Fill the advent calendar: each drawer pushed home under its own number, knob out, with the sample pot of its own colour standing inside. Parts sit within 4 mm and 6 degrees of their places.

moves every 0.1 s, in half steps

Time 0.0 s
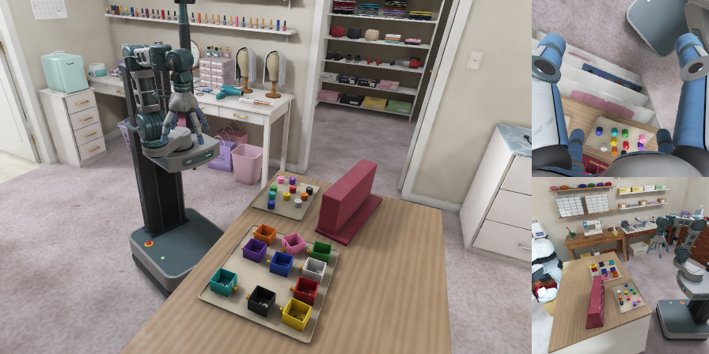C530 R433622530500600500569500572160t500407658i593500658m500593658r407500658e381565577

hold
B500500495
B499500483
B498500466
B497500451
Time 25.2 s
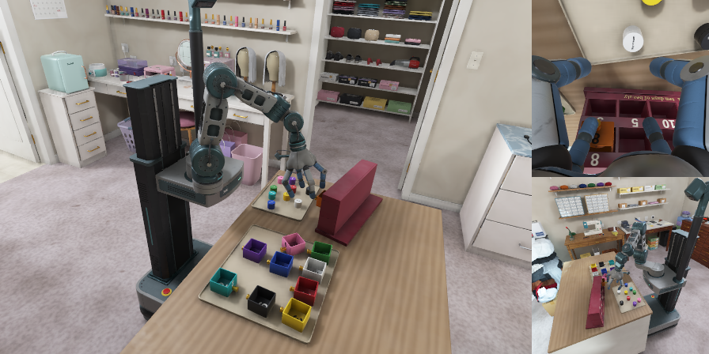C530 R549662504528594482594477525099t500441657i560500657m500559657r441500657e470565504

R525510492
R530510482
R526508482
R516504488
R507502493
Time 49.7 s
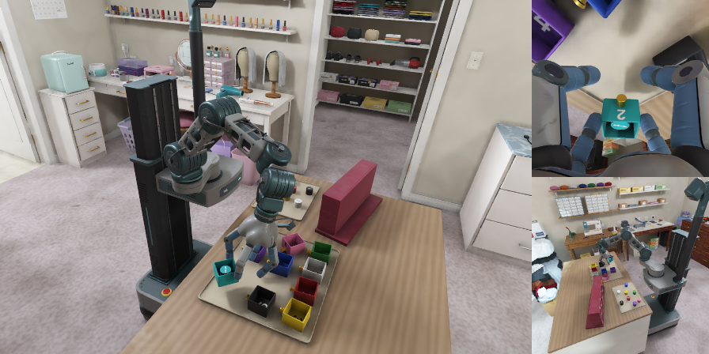C530 R497668413473595488467479408077t500454657i546500658m500550658r451500658e474582470

R498494500m500488498r512500497
R500500500m500487498
Rm500486498
Rm500485497r513500497
hold
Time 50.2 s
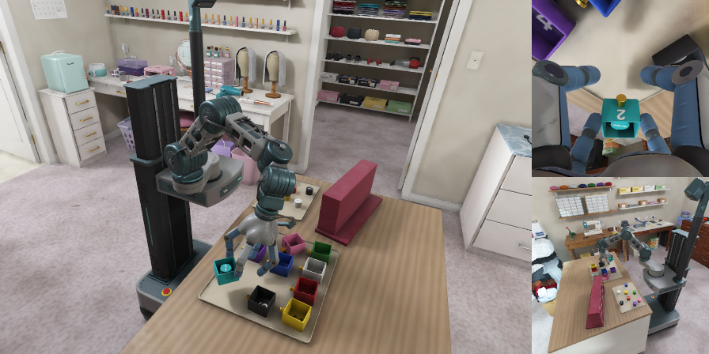C530 R497667413472595488467479408077t500454657i546500658m500550658r452500658e474581470

R501500504t500498500i502500500m500487497r511500497
R507500519500492500500m500486497
R516500540500482502500t500498500
R528498573500468502500e484482547
R538498596500458500500r513500498
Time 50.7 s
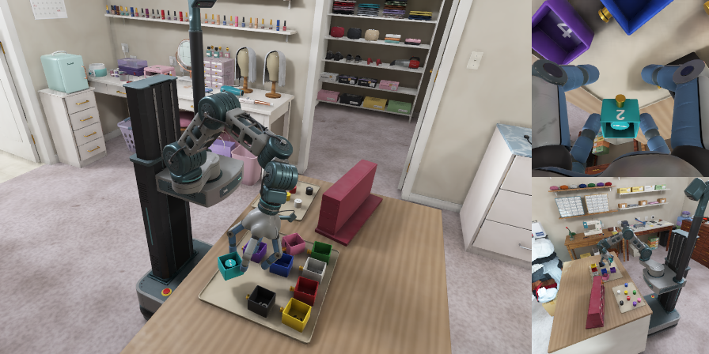C530 R501668421473595485479479405078t500452657i548500658m500549658r451500657e472579476

R539498610500452500500
R544500613500450500500
R546500615500450500500m500486497
R544500615502450500500
R544500615502450502500
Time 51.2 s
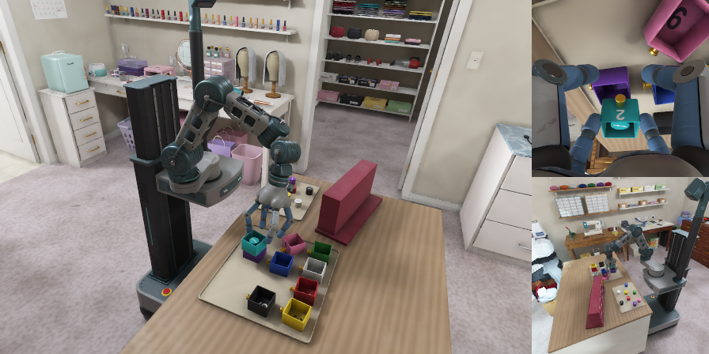C530 R512668450483595473523478405078t500452657i548500658m500549658r451500657e467572492

R546500615502450502500r514500497
R548500612502450502500
R550500610502450500500e505500536
R555502605502450500500m500486497
R561502603500450500500r515500497
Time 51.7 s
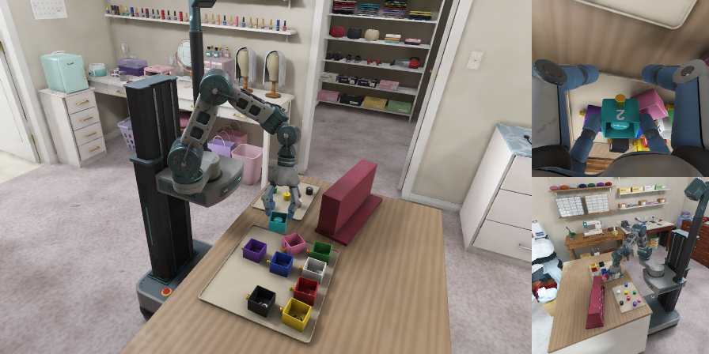C530 R523668477494595469560478423078t500452657i548500658m500549657r451500657e467570502

R568504600500450502500
R572504597500450502500
R576504594502450500500
R579504592502450500500
R579506590502450500500m500485497
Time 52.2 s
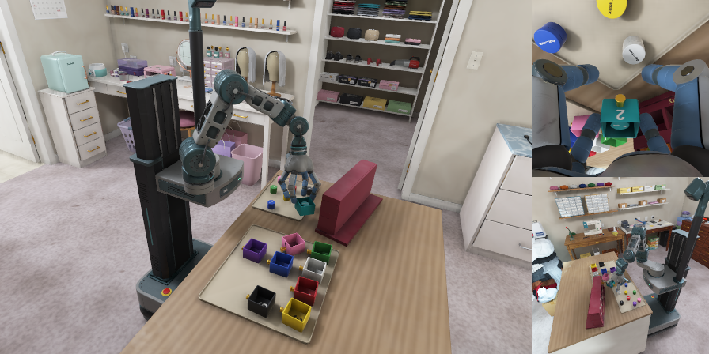C530 R544669506509595470590479462078t500452657i548500658m500549657r451500657e479572511

R579504590500450500500r516500497e547520536
R577504590500450498500
R577504590500450498500
R577504586502452498500
R570504579502456500500
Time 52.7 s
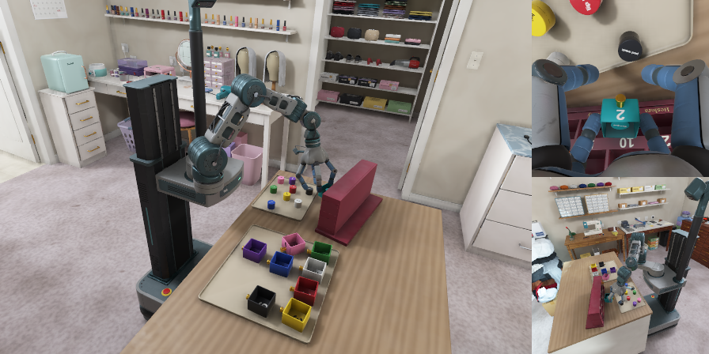C530 R565670530521595478598480505078t500452657i548500658m500549658r451500657e493577520

R548502558500468500500
R529502534500480498500r516500497
R514500514
Rr517500497
hold
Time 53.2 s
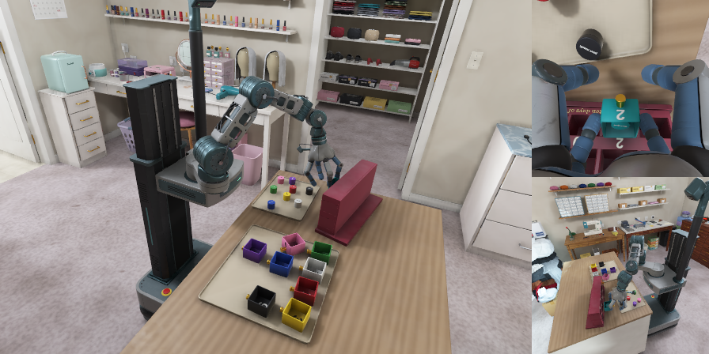C530 R573671539525595481595479521078t500452657i548500658m500549658r451500657e498579524

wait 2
Rm500484497
hold
R502504498498500498500r517500497
R504508497497502494500m500484496
R508512497495502493500
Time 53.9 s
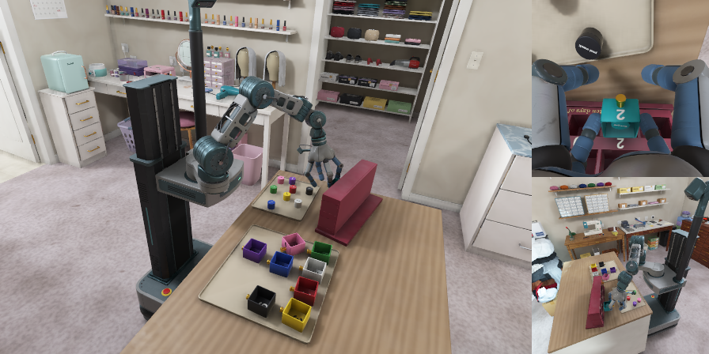C530 R573672538526594480595478521078t500452657i548500658m500549658r451500658e498579525

R507514495495502493500
R507512495497502494500
R507508495
R507506495r518500496
R509504495
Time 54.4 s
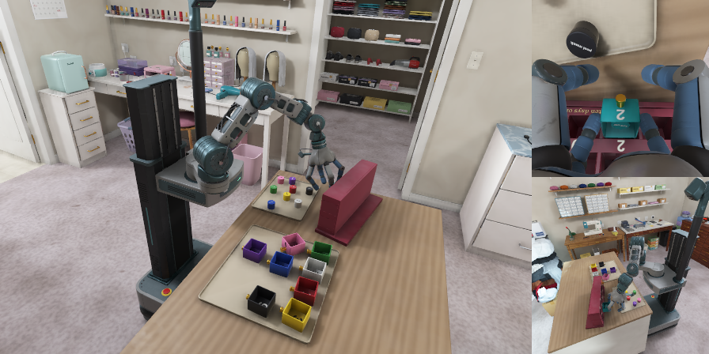C530 R575674537530593478595475520078t500452657i548500658m500549657r451500658e499580526

R509498493503500504500m500483496
R511494490505500505500
R513492490505500507500
R516492488505500505500
R520494485503500504500
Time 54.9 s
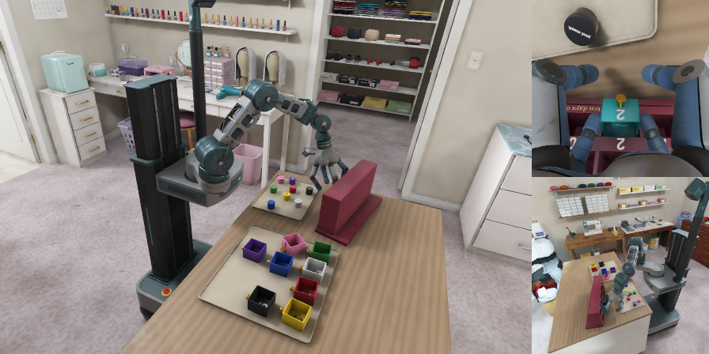C530 R578673535526595481596478520078t500452657i548500658m500549657r451500658e502581524

R522498483
R516500488
R509502493r518500495
R504500497
hold
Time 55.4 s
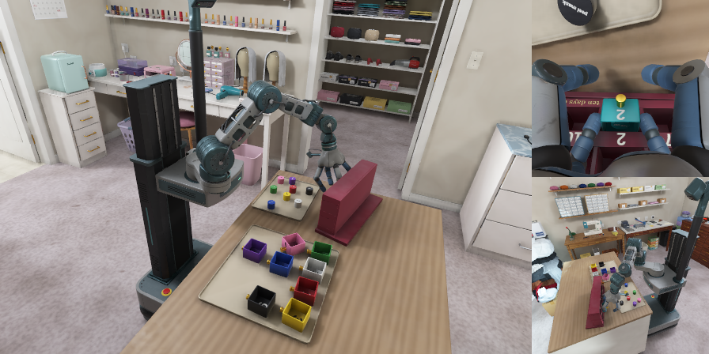C530 R582673532525595481596479519078t500452657i548500658m500549657r451500657e505582523

hold
Rr518500496
Rt500497500i503500500m500485497r516500496
Rt500488500i512500500m500495499r506500498
Rt500489500m500497499r504500498
Rm500498499r502500499
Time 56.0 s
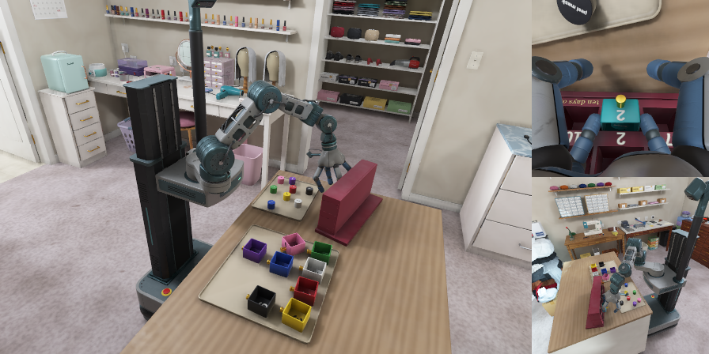C530 R582673532525595481596479519089t500442657i557500658m500550657r450500657e505582523

Rm500499499r501500499
Rm500501500r499500500
Rm500502500r498500500
Rm500503500r497500500
Rm500504500r496500500
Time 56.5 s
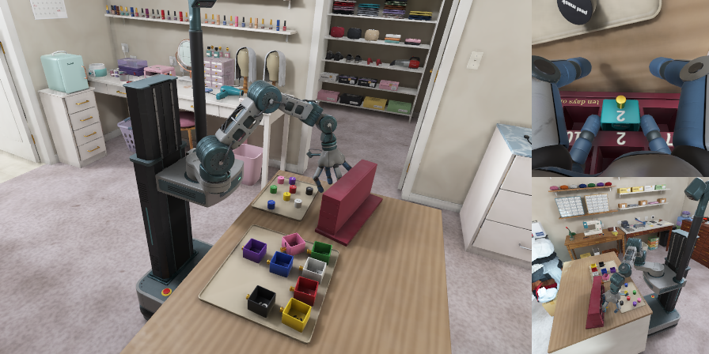C530 R582673532525595481596479519093t500441657i559500658m500553657r447500657e505582523

Rm500505500r494500501
Rm500505500r494500501
Rm500504500
hold
hold
R491500507r499500500
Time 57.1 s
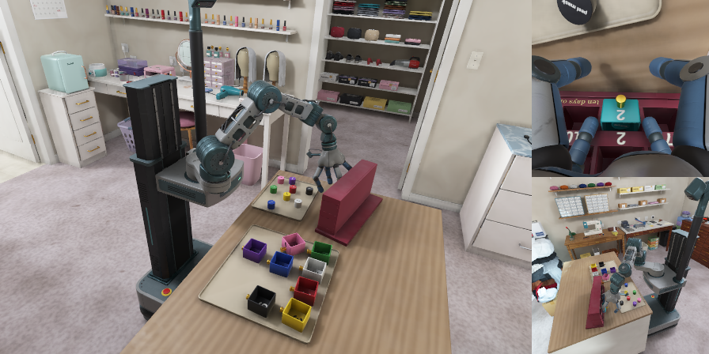C530 R582673532525595481596479519099t500441657i559500658m500559657r441500658e505582523

R480500515t500506500i494500500m500494500r506500500
R474500518500502500500t500512500i488500500m500488500r512500500e480502505
R474502514t500512500i488500500m500488500r512500500e480502503
R481506507500504498500t500512500i488500500m500488500r512500500e488498504
R490506499499504496500t500512500i488500500m500488500r512500500
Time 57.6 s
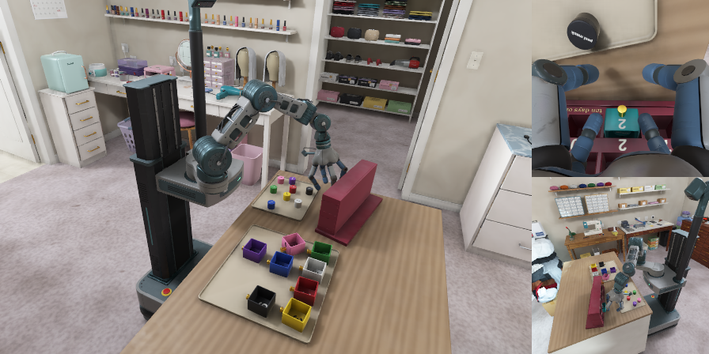C530 R576674535525595481596478518075t500453657i548500658m500547657r453500658e501581524

R495506495498504498500t500512500i487500500m500489500r512500500
R495506493498506498500t500512500i487500500m500489500r513500500
R495506495498506498500t500504500i492500500r508500500
R495506495499504496500t500504499i494500498m500494499r506500498
R495506493499504496500t500504500i496500500m500497500r504500500
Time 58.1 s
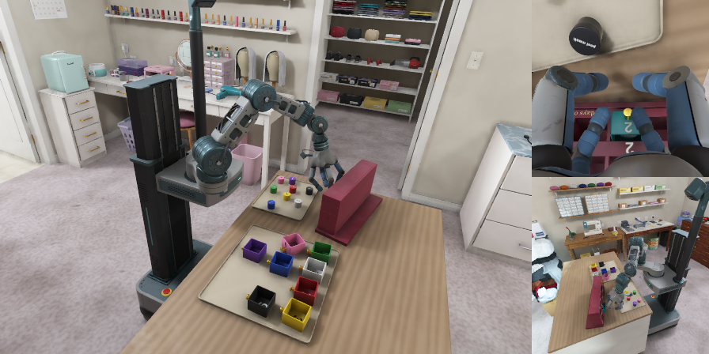C530 R575675534527594478596476514048t500467657i533500658m500533657r467500657e500581524

R495506493498506498500t500501500i498500500m500499500r502500500
R497508494498506498500t500504499i492500498m500493498r508500498
R499508494498504498500t500501500i499500500m500497500r501500500
R505504489t500504499i495500498m500496499r505500498
R514504488500502498500t500500501i502500501m500501501r498500501
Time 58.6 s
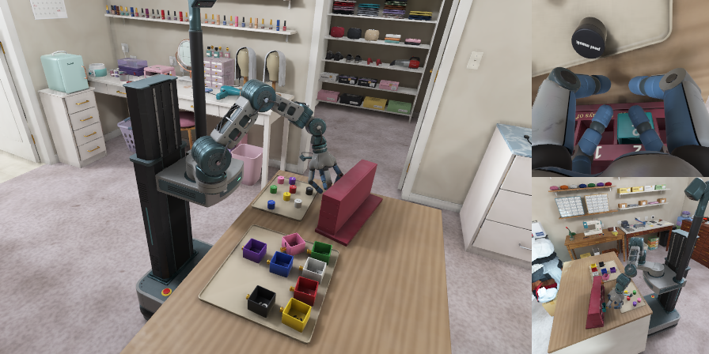C530 R575677531527593476596474510038t500471657i528500656m500529656r473500656e500582524

R524506483t500502499i495500499m500497499r504500499
R527508478t500499501i502500501m500501501r497500501
R524508481i502500501
R516506488
R509502495t500499500
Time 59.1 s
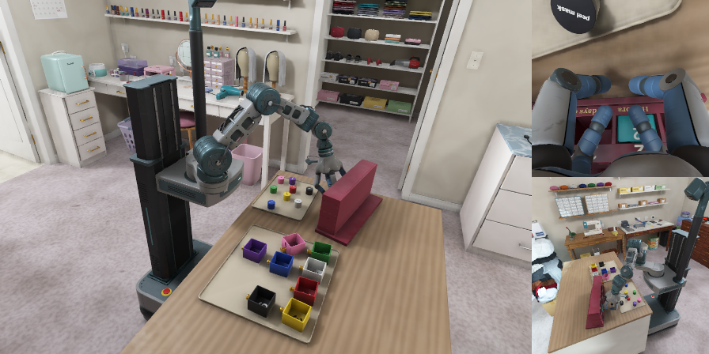C530 R581679527528593476596474510038t500471658i528500657m500528657r471500657e504584523

hold
Rm500503501
Rm500504502
Rm500505502
R492494503500500502500m500506502
R478486513503500504500m500506502
R460474530505498507500
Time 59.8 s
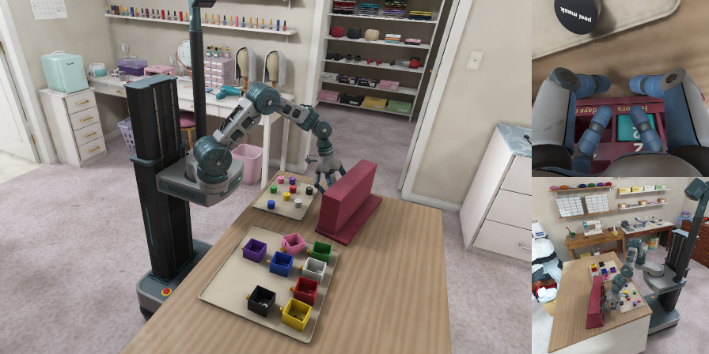C530 R579677528527593477596475510041t500470657i529500657m500531658r471500657e503583523

R443460542508496511500m500499500
R432458550512494516500
R427466553515494520500
R423480555515494520500
R419492560515494520500e467492493
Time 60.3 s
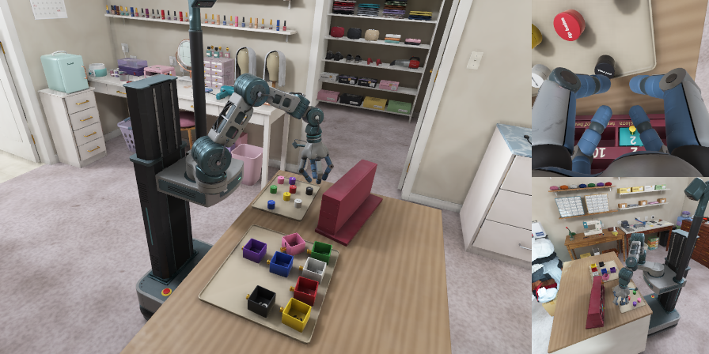C530 R562669541515598487598486513041t500470657i529500657m500530658r471500657e493576521

R415502560515494520500t500495500i506500500m500504499r495500500
R417508560515494518500
R431510552512494516500m500504500
R451508537510496513500i502500500
R472504520507498509500
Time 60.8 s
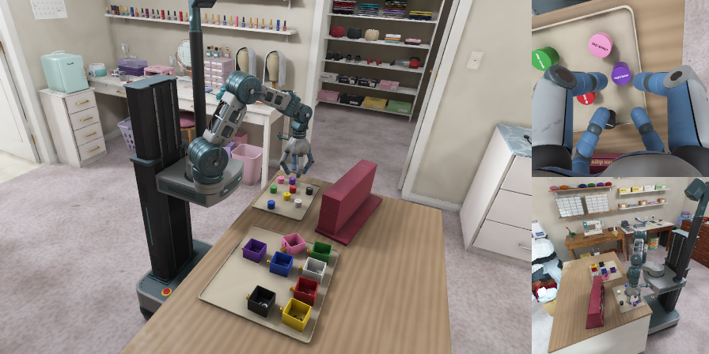C530 R542670555502600498599499517049t500465657i535500657m500534657r466500657e487574520

R489502508
hold
hold
hold
R500516500t500510500i495500500m500494500r510500500
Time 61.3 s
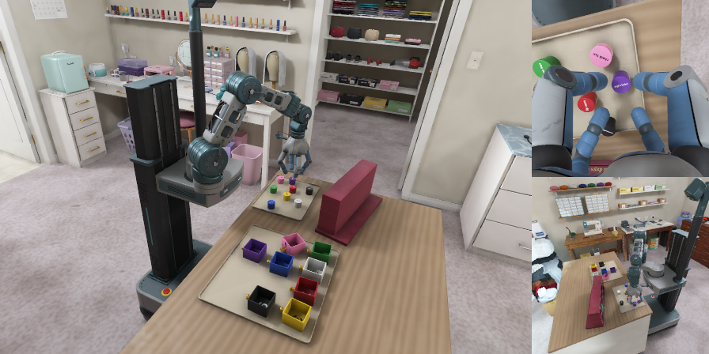C530 R541671556500600500599500517050t500465657i535500657m500534658r466500657e487574520

R498532502
R498534502t500505500i495500500r504500500
R498526500t500503500i495500500m500494500r504500500
R500514500i495500500
R500506500t500501500i499500500m500498500r501500500
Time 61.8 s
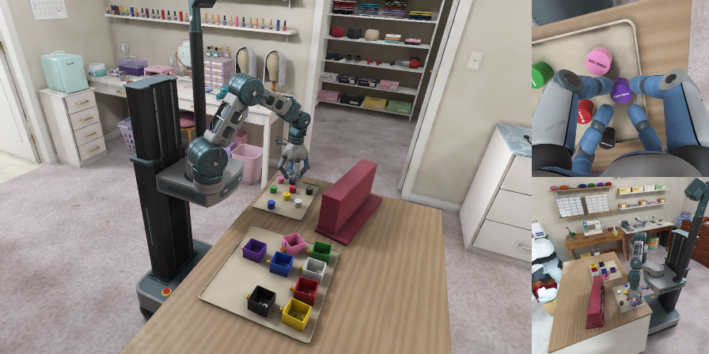C530 R541677556499600500599501517033t500474657i528500657m500526658r474500657e489576522

Rt500504498i494500498m500494497r506500498
Rt500505500i495500500m500495500r504500500
hold
Ri497500501r502500501
Rt500504500i496500500m500496500r503500500
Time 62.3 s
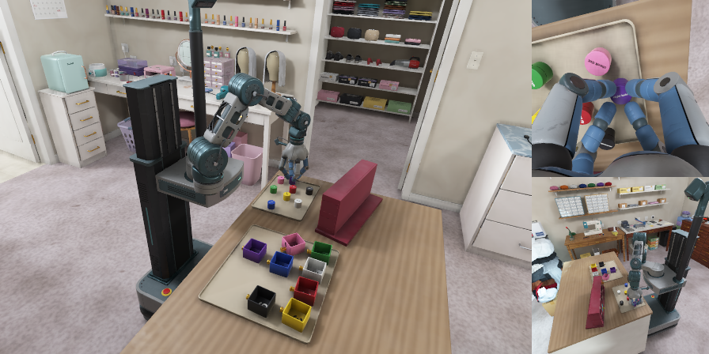C530 R541678557500600500599500517022t500480657i522500657m500521658r479500657e489576522

Rt500505500i495500500m500495500r504500500
Rt500505500i495500500m500495500r504500500
Rt500505500i495500500m500495500r504500500
Rt500505500i495500500m500494500r504500501
Rt500505500i495500500m500494500r504500501
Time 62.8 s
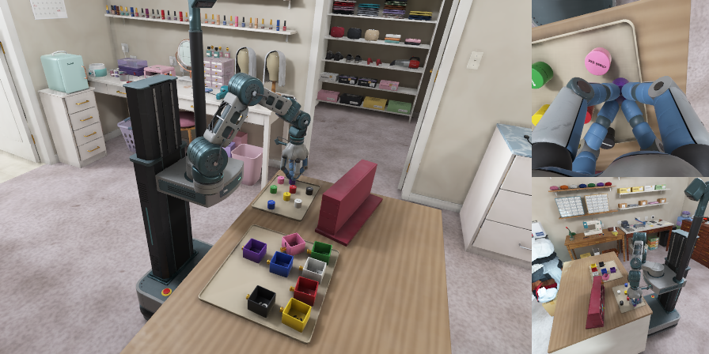C530 R541677557500600500599500517010t500486658i515500658m500515658r484500658e489576522

Rt500500499i495500500m500494500r505500500
Rt500500499i500500499m500499499r506500500
Rt500502499i497500499m500497499r502500500
R500504500500500500500t500507498i493500496m500493496r506500496
Rt500509497i489500495m500489495r508500495
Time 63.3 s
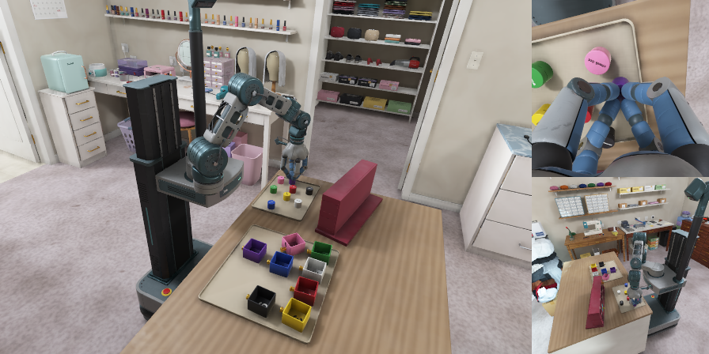C530 R541677557500600500599500517009t500485658i516500658m500514658r487500658e489576522

hold
hold
R497490494
R494472485
R486454458500498500500
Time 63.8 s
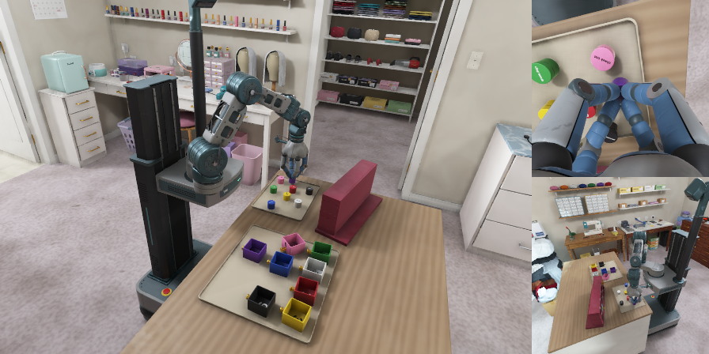C530 R540673554500600500599500517009t500486659i515500658m500514659r486500658e487575520

R476448427500496500500t500506497i492500497m500491496r507500497
R466448404500496500500i492500496r507500496
R463452392500496500500t500507497i491500496m500490495r508500496
R460462388498496500500t500508496i490500495m500489494r509500495
R460472384498494502500
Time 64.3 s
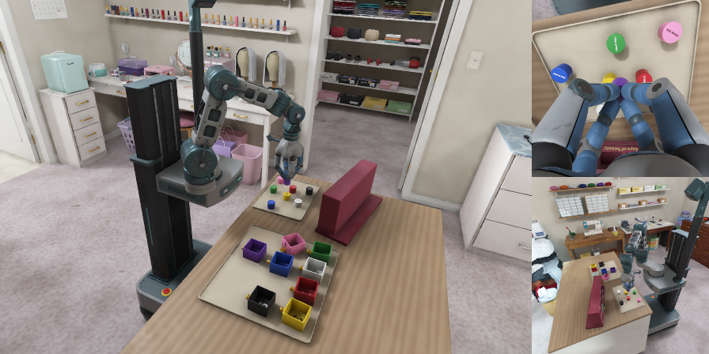C530 R531661528501600500598499521009t500486659i515500658m500514659r486500658e470568507

R461484382
R461494380500496502500
R459504380500496500500
R459508380498496500500
R459510379498496500500
